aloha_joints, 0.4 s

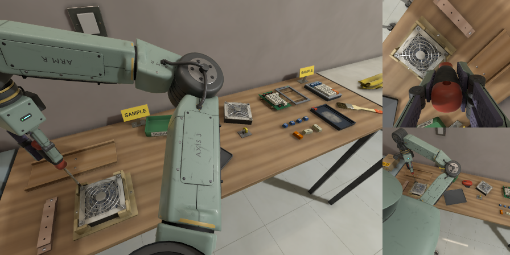R joints 31 108 -66 109 -64 105 -50, 588 197 212, -1 0 -100, 69 72 0, 31. Torso joints 605. Base. Head -20 44. Camera 233 -28 539, 68 -25 -70, -34 -94 0
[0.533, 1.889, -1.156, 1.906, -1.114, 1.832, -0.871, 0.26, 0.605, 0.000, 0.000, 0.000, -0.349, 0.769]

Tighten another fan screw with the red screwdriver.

[0.536, 1.879, -1.146, 1.918, -1.114, 1.838, -1.820, 0.18, 0.606, 0.000, 0.000, 0.000, -0.348, 0.768]
